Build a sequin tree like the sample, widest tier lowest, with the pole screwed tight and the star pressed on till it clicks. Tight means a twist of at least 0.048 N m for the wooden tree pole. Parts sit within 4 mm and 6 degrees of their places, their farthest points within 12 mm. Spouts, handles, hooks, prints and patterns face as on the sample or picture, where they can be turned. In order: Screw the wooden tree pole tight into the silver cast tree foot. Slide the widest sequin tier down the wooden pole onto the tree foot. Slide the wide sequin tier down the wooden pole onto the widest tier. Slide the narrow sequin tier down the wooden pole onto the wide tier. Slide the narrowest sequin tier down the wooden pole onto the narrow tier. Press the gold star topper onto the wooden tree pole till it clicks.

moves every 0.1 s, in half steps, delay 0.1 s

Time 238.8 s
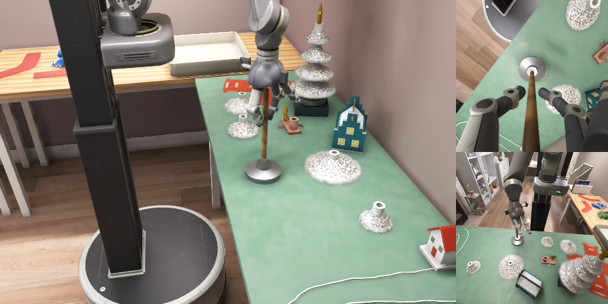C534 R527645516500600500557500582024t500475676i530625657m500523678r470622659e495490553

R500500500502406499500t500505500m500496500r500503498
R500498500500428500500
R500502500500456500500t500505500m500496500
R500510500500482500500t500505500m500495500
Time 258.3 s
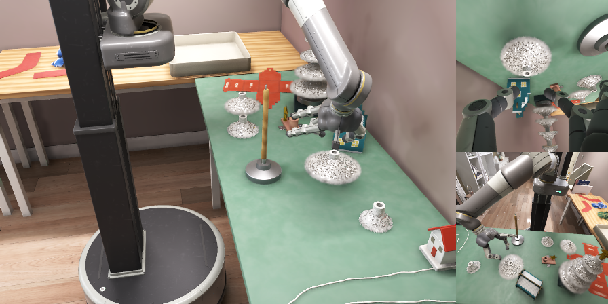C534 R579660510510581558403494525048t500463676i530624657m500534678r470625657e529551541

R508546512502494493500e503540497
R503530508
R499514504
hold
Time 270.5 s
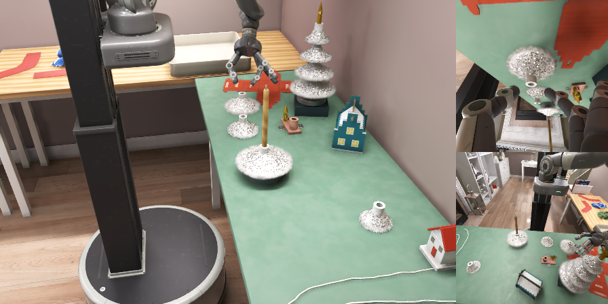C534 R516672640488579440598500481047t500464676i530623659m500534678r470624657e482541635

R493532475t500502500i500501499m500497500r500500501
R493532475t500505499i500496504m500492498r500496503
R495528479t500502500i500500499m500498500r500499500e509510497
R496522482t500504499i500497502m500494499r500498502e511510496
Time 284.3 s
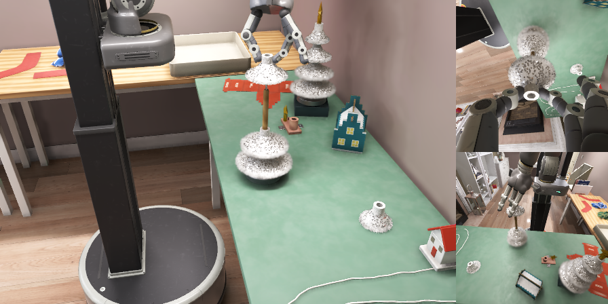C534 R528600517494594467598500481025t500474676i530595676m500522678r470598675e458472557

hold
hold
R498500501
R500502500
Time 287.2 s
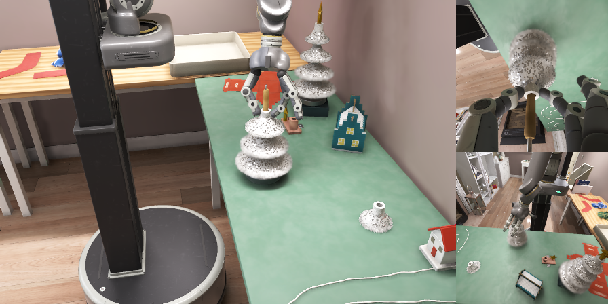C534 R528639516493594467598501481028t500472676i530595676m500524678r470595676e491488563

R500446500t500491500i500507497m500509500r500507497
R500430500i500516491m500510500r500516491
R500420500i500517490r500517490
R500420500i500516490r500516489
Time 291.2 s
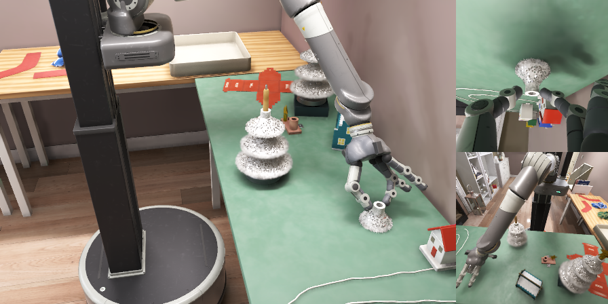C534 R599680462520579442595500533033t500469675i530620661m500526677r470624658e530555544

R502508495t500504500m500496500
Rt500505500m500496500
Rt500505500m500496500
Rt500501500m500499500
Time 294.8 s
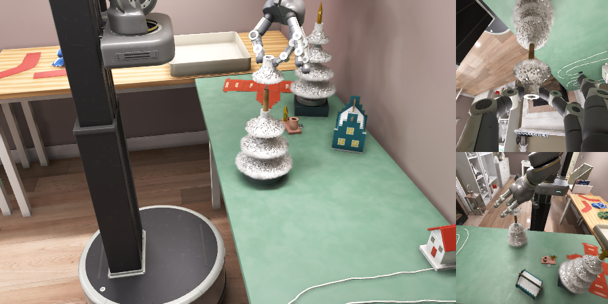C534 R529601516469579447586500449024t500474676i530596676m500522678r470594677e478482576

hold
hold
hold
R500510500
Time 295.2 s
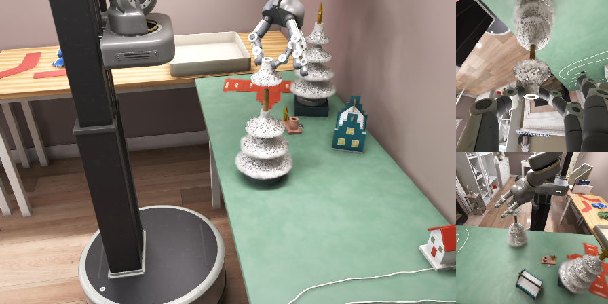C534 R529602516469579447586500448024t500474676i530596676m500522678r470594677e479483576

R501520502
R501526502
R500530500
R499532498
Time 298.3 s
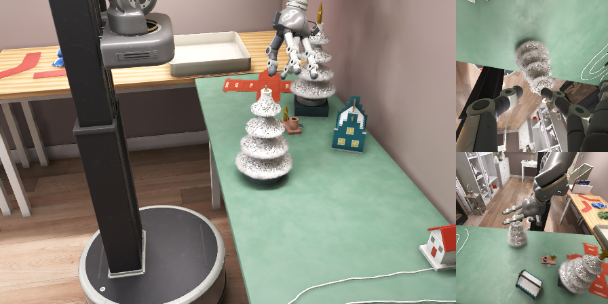C534 R539619538474591467540479411034t500470676i530624657m500528678r470624657e487489582

R523530560511564475500t500501500i500500501m500499500r500500499
R523536562512566479500t500505499i500498502m500495499r500499501
R523540562513568483500t500500501i500501499m500502501r500502498
R523544562514568485500i500502498
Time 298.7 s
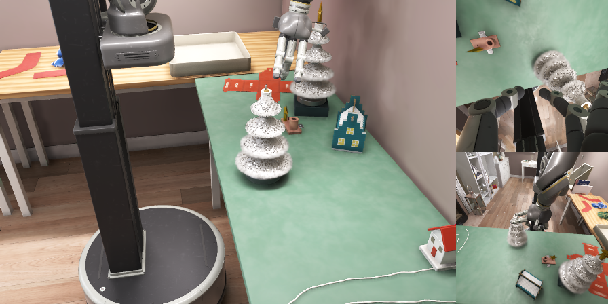C534 R544626552480597486487483402027t500473675i530623658m500524677r470622660e489492584

R521548561514568487500
R518552559516568490500t500499500i500504496m500501500
R517556557517568494500
R515558556518568498500
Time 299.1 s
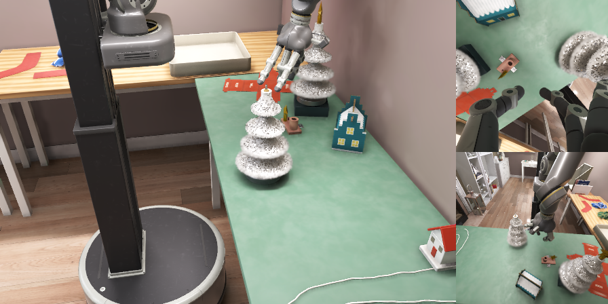C534 R549637566486599505438495422030t500473676i530622659m500525678r470623659e495497587

R512562553520566502500i500504496
R511564551520564504500
R510568547518558504500
R507572544515548506500
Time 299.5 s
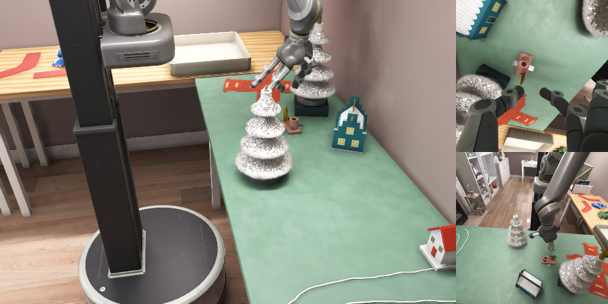C534 R553650579493597524407502463030t500472676i530621660m500526678r470623659e502506588

R502568535512532504500
R499558528508518504500
R498542518504508501500
R498528511502502499500
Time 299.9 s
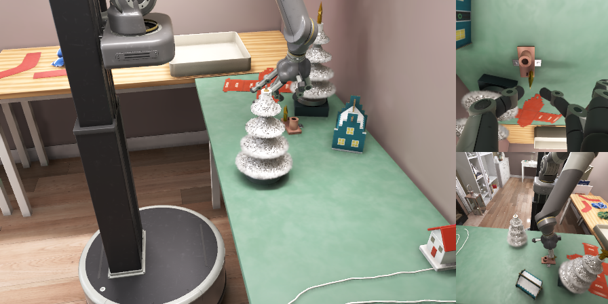C534 R554665588496594533401500490030t500472676i530621660m500526678r470623659e510516589

R498514507
R499504503500500500500
hold
hold
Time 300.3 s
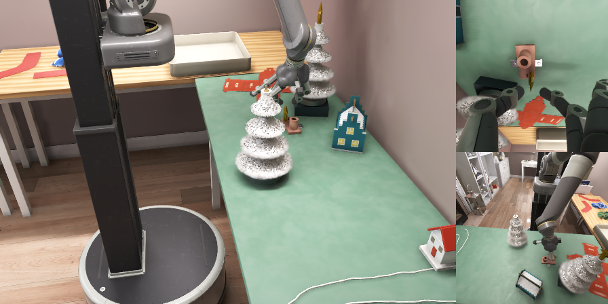C534 R554669589497594534400500491030t500472676i530621660m500526678r470623659e512519589

R499512503t500501500i500503497r500502498
R501524508t500505498i500502498m500493498r500501499
R500538513t500502500i500503497m500498500r500502498
R499548515t500506499i500502498m500492498r500501499
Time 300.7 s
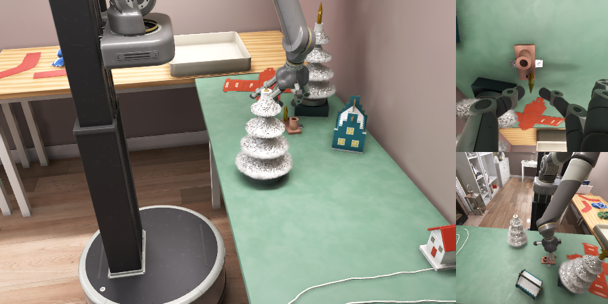C534 R554672591497594534400500491025t500474675i530620661m500522677r470622660e513521590

R499550517t500499501i500504496m500501501r500503497
R499546517t500502501m500498501
R498534513t500504500i500505495m500498501
R498522507t500505500m500496500
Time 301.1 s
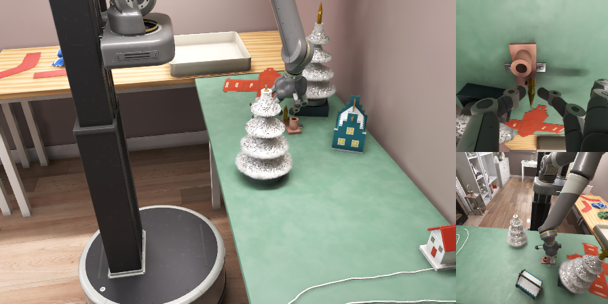C534 R553683594496594534400499491021t500476676i530620662m500521678r470621660e516529591

R499510504t500505500m500495500
Rt500505500m500496500
R500500500t500505500m500496500
Rt500501500m500499500
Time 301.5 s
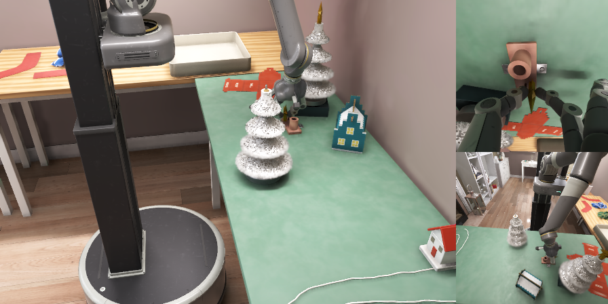C534 R553685595497594534400500491011t500482676i530619662m500516678r470621660e517532592

Rt500506497i500504497m500489495r500502498
Rt500512495i500499500m500480491r500498501
R500498500t500516493i500495504m500474488r500495504
R500486500i500492506m500476488r500494505
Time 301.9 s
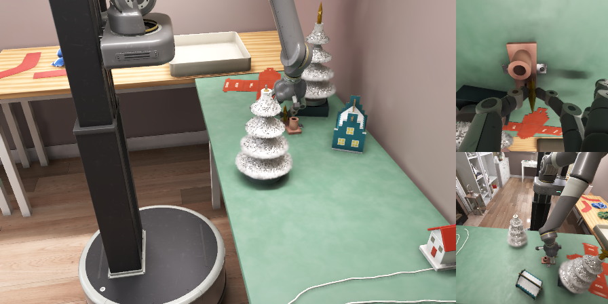C534 R553685595497594534400500491007t500483675i530619662m500514677r470617664e517532592

R499470498t500516493i500492506m500476489r500495503
R499452496i500492505r500496502
R498438494i500492505r500496502
R495424485i500492505r500492505
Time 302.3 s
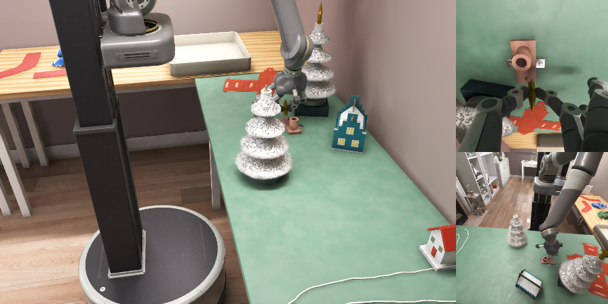C534 R553677594497594534400500491006t500484675i530609669m500513677r470609669e515526592

R491412474500502500500i500492505r500492505
R488408460i500493504r500492504
R483410451501502502500
R482414441501504502500r500497501
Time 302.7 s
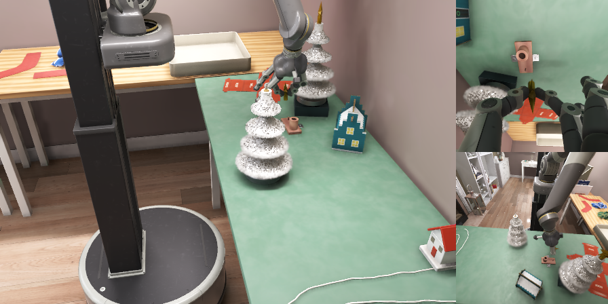C534 R551658588498594534400501492006t500484675i530600674m500513677r470600674e507511589

R480416435501504502500i500498501r500496502
R478422429499504503500
R479426425499504503500
R476430424
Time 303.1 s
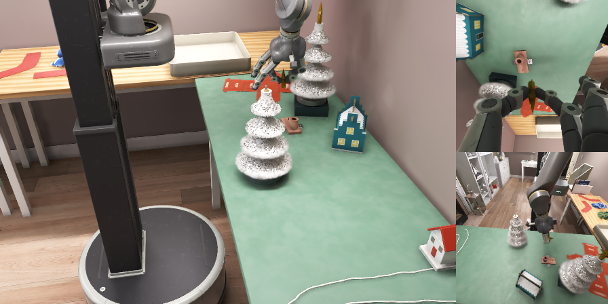C534 R546639573499594534400500496006t500484675i530598675m500513677r470596676e497497581

R475434422501502502500
R474436418501504502500
R473438416501504502500
R472442412499504503500
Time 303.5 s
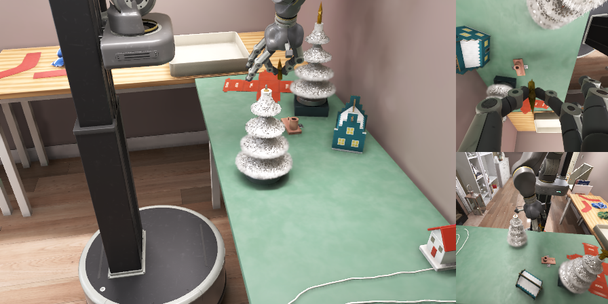C534 R541624555499594535400500499006t500484675i530598675m500513677r470595676e488487572

R473446410499504503500
R473450410
R473454408501504502500
R472460410
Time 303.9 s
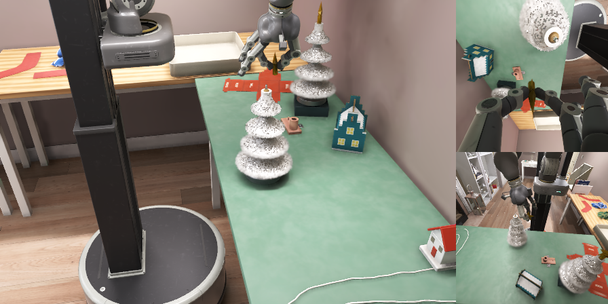C534 R535613536500594534400499501006t500484675i530598675m500513677r470595676e482482563

R472468419501504502500
R477482432499504503500
R483494444499504503500
R489506461
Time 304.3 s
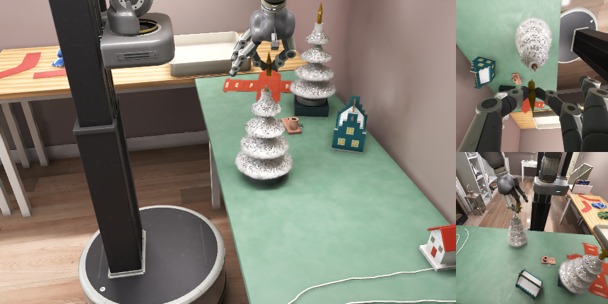C534 R529607519500594535400498505006t500484675i530598675m500513677r470595676e480480556

R493514479500502500500
R497512491
hold
hold
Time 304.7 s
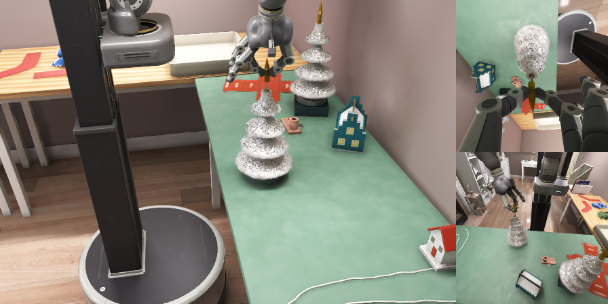C534 R528609514500594535400498506006t500484675i530598675m500513677r470595676e483482553

hold
R501502502499500503500t500521490m500470484
R501506502499500504500t500522490m500468483
R501506502499500504500t500522489i500499500m500467482
R501506502499500504500r500499500
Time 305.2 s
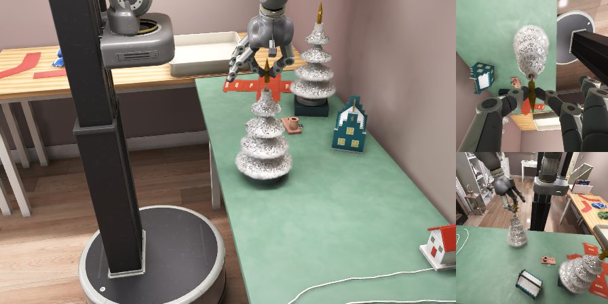C534 R528609515499594534400496506006t500484675i530598675m500513677r470595676e484483554

R500508500
R500512500501500502500i500498501
R500514500
R500514500
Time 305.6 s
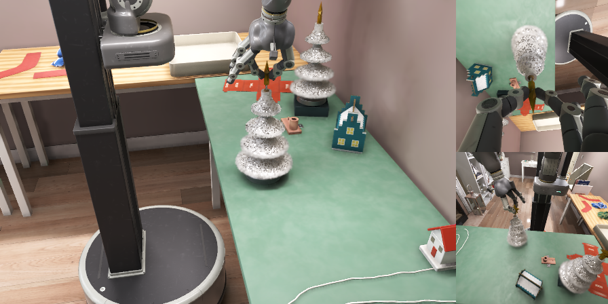C534 R528611515496594534400494506005t500484675i530597676m500513677r470594676e487484554

R500514500
R500514500
R501514502
R499512503
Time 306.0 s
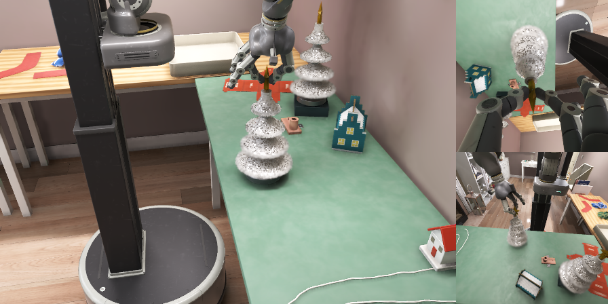C534 R528615515496594534400494506005t500484675i530595677m500513677r470594676e489486554

R499514503
R499520503
R499522503
R499524504t500519491m500469484
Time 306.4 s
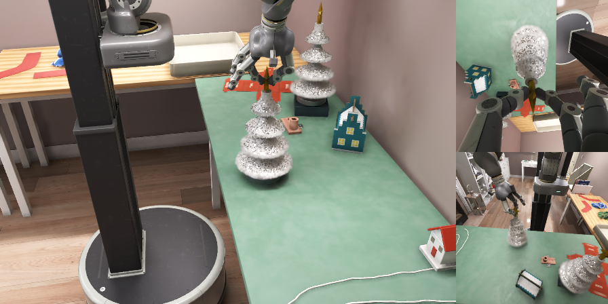C534 R528615515497594535400494506005t500485674i530595677m500514677r470594676e490486554

Rt500516494i500501499m500474488r500502499
Rt500514494i500504498m500475489r500504498
Ri500505497r500505498
Ri500505498r500505498
hold
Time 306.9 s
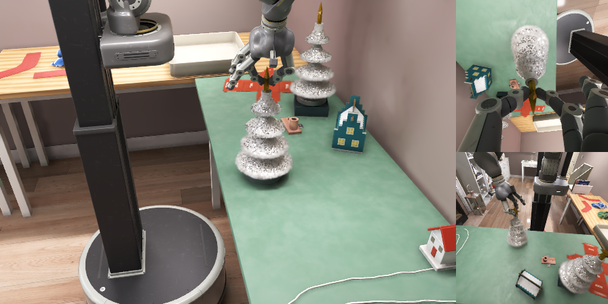C534 R528616515497594535400494506006t500485674i530599674m500515677r470598675e490486554

R499518503
R498512501t500511496i500500499m500481493r500501499
R499508503t500504499i500499500m500493498r500500499
R499506503t500499500m500501500r500499500
R498506501t500498500m500502500
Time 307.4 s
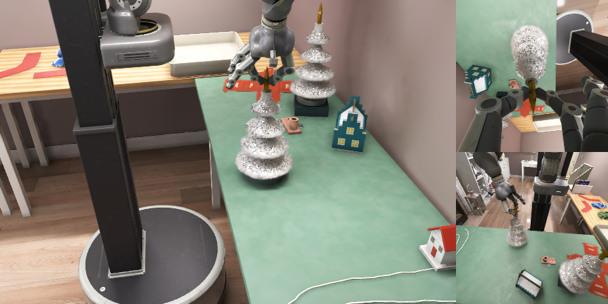C534 R528615515497594534400494506007t500484674i530600673m500515677r470600673e489486554

R498504501t500497500m500503500r500500501
Rt500496500m500504500
R500498500t500494501i500508496m500505501r500508496
R501486496t500483501i500516490m500513501r500516490
R501472489t500482501i500517488m500515501r500516490
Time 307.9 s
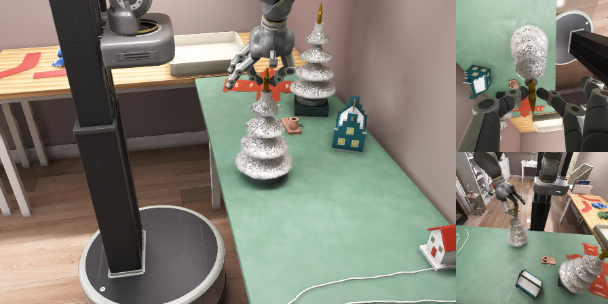C534 R528615515496594534400494506017t500480675i530602673m500520677r470602673e489486554

R501456483i500514489m500512501r500514490
R501444478t500493500i500510493m500507500r500509492
R502436476r500506495
R502434476i500503498r500505496
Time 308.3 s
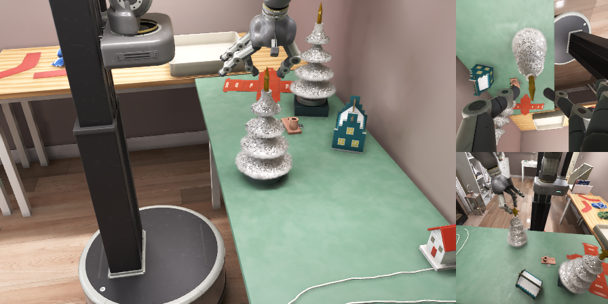C534 R528606511497594534400494506048t500463676i530621659m500534678r470621661e485483553

R503442478i500501499
R502452482r500502498
R502466487
R501478491i500504497
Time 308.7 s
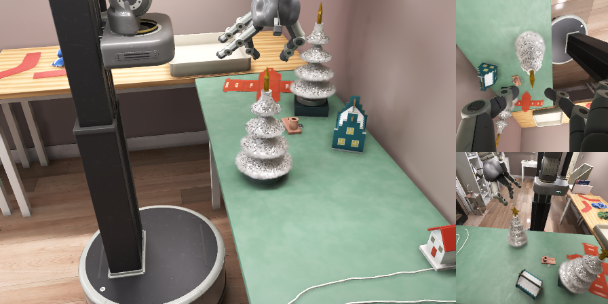C534 R529593507497594534400494506050t500462676i530622659m500535678r470624657e479480552

R501488496
Ri500503497
hold
hold
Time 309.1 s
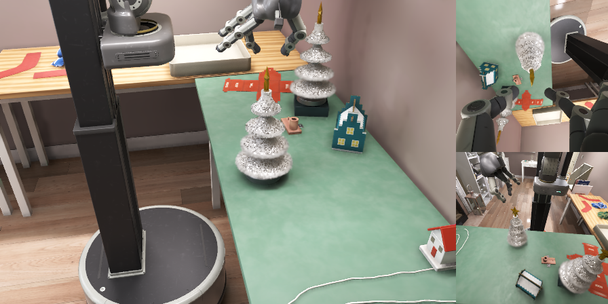C534 R529590505496594534400494506050t500462676i530625657m500535678r470624657e478479552

hold
hold
hold
hold
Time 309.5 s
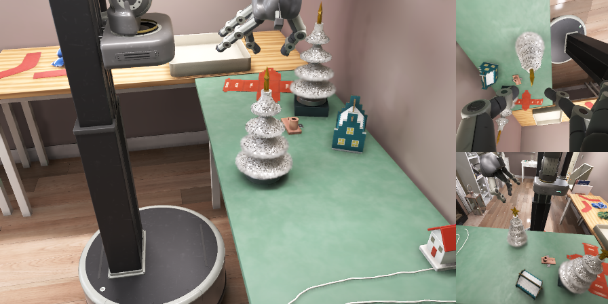C534 R529590505496594534400494506050t500462676i530625657m500535678r470624657e478479552

hold
hold
hold
hold
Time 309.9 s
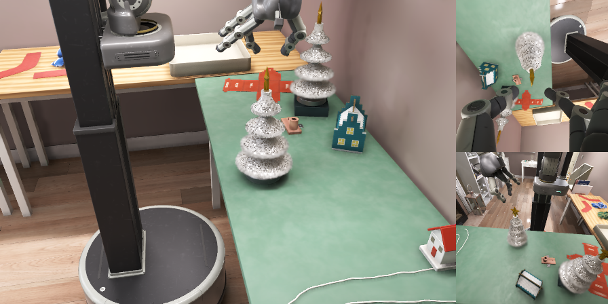C534 R529590505496594534400494506050t500462676i530625657m500535678r470624657e478479552

done
